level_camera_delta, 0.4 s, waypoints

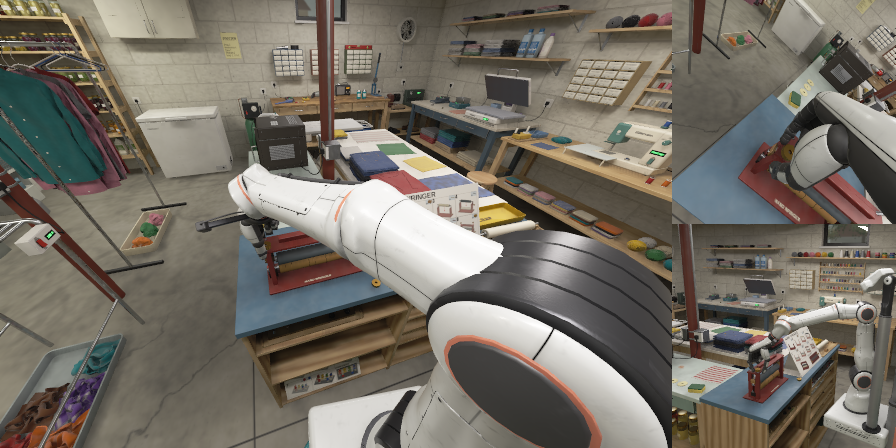R -227 471 481, 0 100 1, -46 -1 89, 19, tips 21 39 176, 21 97 178, 9 62 105, -14 57 93, -31 55 84. Base. Camera 676, 0 62 79, 100 0 0

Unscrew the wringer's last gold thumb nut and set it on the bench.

R527500544499499500504t501496500i500500500m500500500r500500500l500500500 B500500500
